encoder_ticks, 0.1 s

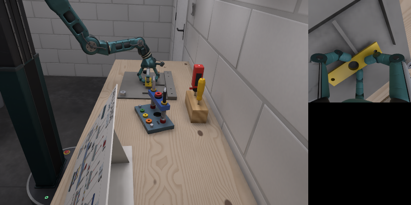R joints -22 22 73 -11 -63 172, 531 120 19, -2 -31 -95, -89 -43 16, 36, tips 0 -31 137, 18 11 133, -23 13 136. Torso joints 791. Base. Camera 499 -1008 547, 6 86 -51, 100 -4 4
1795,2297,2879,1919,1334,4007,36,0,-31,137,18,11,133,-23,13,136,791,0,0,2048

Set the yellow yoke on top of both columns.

1795,2297,2881,1920,1333,4006,19,0,-26,135,17,11,134,-18,10,135,791,0,0,2048
